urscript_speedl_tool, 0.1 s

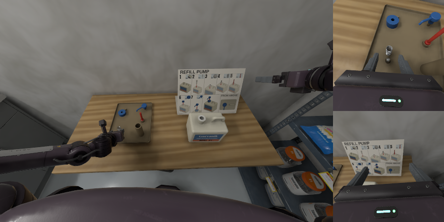R 420 270 382, -10 57 81, 99 0 12, 110. L -288 598 324, -13 70 70, 98 0 19, 53. Base. Camera 1512, 0 78 63, 100 0 0

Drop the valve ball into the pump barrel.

speedl(in_tool([0.002, -0.001, 0.006, 0.00, 0.00, 0.00]), a=5) # right
rq_move(0) # right
speedl(in_tool([-0.040, 0.000, 0.054, 0.00, 0.00, 0.00]), a=5) # left
rq_move(188) # left
set_base([0.000, 0.000, 0.00])
